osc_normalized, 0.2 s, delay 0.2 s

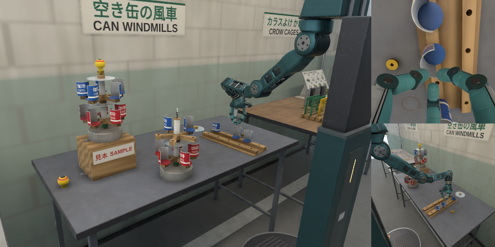R 546 -102 123, -6 3 -100, 46 89 0, 14, tips 0 -16 152, 13 8 152, -13 8 153. Base. Camera -562 1092 643, 77 -56 -32, -58 -81 2

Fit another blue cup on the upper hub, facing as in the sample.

[0.002, -0.006, -0.004, 0.000, -0.006, -0.005, 0.80, 0.000, 0.000, 0.000, 0.000, 0.000, 0.000, 0.000, 0.000, 0.000, 0.000, 0.000, 0.000]
